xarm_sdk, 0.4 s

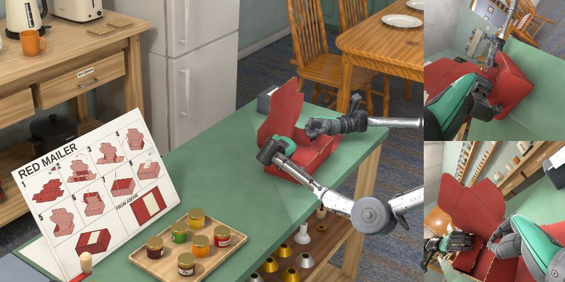R 609 -103 885, -1 100 -7, 100 1 2, 0, tips 19 39 124, 17 51 123, 6 44 67, -10 41 59, -22 41 54. L 620 84 872, 33 -37 -87, 10 93 -36, 18, tips 16 -32 124, 22 -65 126, 4 -63 125, -13 -61 122, -27 -60 109. Base. Camera 8 1441 1805, 47 -73 -50, -84 -54 1
right.set_servo_cartesian([609.5, -102.8, 884.7, 164.0, -85.6, 106.8])
right.set_gripper_position(0)
right.move_thumb(18.5, 39.1, 123.5)
right.move_index(17.5, 51.1, 123.4)
right.move_middle(6.2, 44.2, 66.8)
right.move_ring(-10.0, 41.5, 59.5)
right.move_little(-21.6, 40.8, 54.0)
left.set_servo_cartesian([619.6, 84.2, 872.2, -157.7, 20.2, -178.3])
left.set_gripper_position(156)
left.move_thumb(16.1, -31.5, 123.9)
left.move_index(22.1, -65.3, 125.9)
left.move_middle(3.5, -63.1, 125.4)
left.move_ring(-12.8, -60.9, 121.8)
left.move_little(-27.5, -60.3, 109.3)
base.move(0.0, 0.0, 0.0)

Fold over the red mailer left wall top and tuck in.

right.set_servo_cartesian([609.9, -102.8, 877.5, 168.3, -86.1, 102.4])
right.move_thumb(15.5, 38.1, 123.5)
right.move_index(16.5, 53.6, 124.4)
right.move_middle(6.2, 44.1, 68.1)
right.move_ring(-10.0, 41.5, 60.2)
right.move_little(-21.3, 40.3, 54.4)
left.set_servo_cartesian([622.2, 77.7, 863.2, -163.6, 15.4, -178.6])
left.set_gripper_position(237)
left.move_thumb(15.2, -27.1, 123.9)
left.move_index(21.6, -70.3, 125.4)
left.move_middle(3.6, -69.4, 125.4)
left.move_ring(-12.7, -68.8, 121.9)
left.move_little(-27.4, -69.7, 109.3)
